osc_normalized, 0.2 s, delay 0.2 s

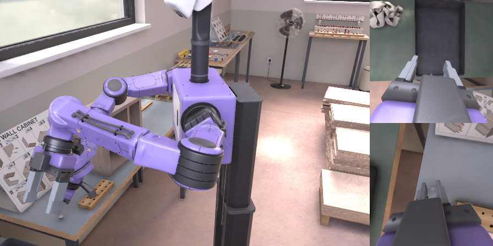R 580 45 853, 49 -5 -87, -8 -100 1, 24. L 487 428 1174, 31 41 -86, 81 -59 1, 67. Base. Camera 239 1074 1663, -12 -90 -42, -99 12 1

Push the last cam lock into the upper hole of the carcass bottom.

[0.001, 0.001, -0.050, -0.002, 0.002, 0.006, 0.49, 0.000, 0.000, 0.000, 0.000, 0.000, 0.000, -0.43, 0.000, 0.000, 0.000]
